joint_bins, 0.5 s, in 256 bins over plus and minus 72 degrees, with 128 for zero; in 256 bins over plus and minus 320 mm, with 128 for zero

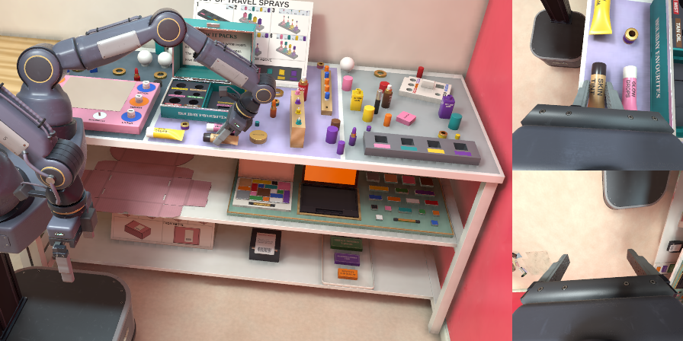R joints -6 6 -23 128 -25 43 1, 311 -310 927, 0 0 -100, 0 100 0, 110. L joints 13 70 -4 49 -22 92 -4, 504 332 797, -57 1 -82, 1 100 0, 29. Torso joints 512. Base. Camera 693 -1064 1749, -4 79 -61, 100 8 5

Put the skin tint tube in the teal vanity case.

128 128 128 128 128 128 128 255 128 128 128 127 128 129 128 56 128 128 128 128
